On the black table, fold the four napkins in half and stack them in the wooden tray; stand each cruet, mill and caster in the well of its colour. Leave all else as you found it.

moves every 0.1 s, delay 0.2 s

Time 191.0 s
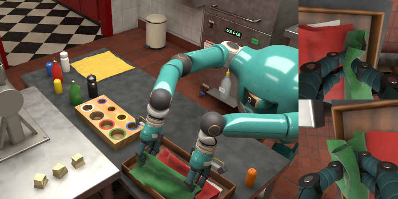C536 R499704448479596480568530567000t500495647i512505647m488506648e533657532 L540705420485598485430479432000t500509646i512497647m488498647e623651435

R504502505502500498500 L499505498
R505503507503500497500 L499506498
R506504507503500497500 L500506499
R506504507503500497500 L500506499501499499500
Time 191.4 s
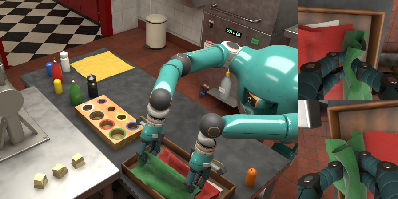C536 R500705450481596482569527568000t500495647i512505647m488506648e533657532 L539706420485598485430479432000t500509646i512497647m488498647e623651435

R506504507503501497500 L501506500
R506505507503501496500 L502506501502500498500
R506505507503500496500 L503506502502500498500
R506505506503500496500 L503505502502500497500
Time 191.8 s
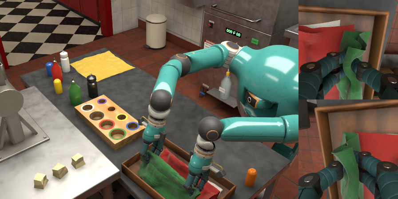C536 R503707453485598486570521568000t500495647i512505647m488506648e532657533 L539709420486598486430481431000t500509646i512497647m488498647e622653435

R506505507504500496500 L503505502503500497500
R506505506504500496500 L503505503503500497500
R506505506504500496500 L503505503504500496500
R506506506504500496500 L503505502504500495500
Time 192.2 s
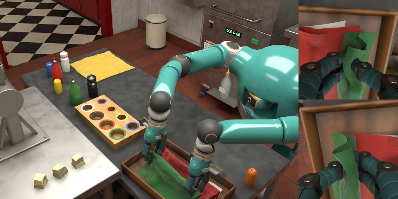C536 R506709455490599490571514569000t500495647i512505647m488506648e532658533 L540711421490599490429486431000t500509646i512497647m488498647e621654436

R505506506505500495500 L503505503505500495500
R504506505505500495500 L504504503505500495500
R504505503504500496500 L503503502503500496500
R502504503 L502502502502500498500
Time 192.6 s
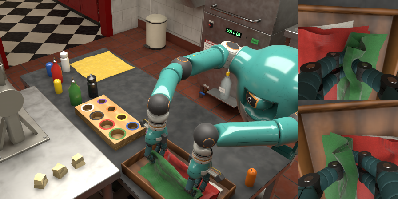C536 R508712458497600497571504570000t500495647i512505647m488506648e533660531 L542713422497600497429496430000t500509646i512497647m488498647e618656438

R501503502501500499500 L502501501501500499500
R500501501 L501500500
hold
hold
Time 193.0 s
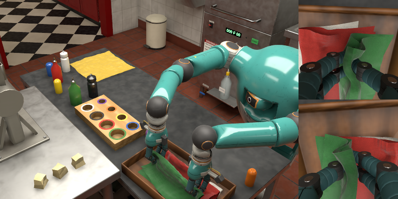C536 R509714459500600500571500570000t500495647i512505647m488506648e535661529 L543714423500600500428500430000t500509646i512497647m488498647e616657439

hold
L500500499
R498502499 L499502498
R496504497 L498505498
R495506496 L498507498
R496506496 L499506498
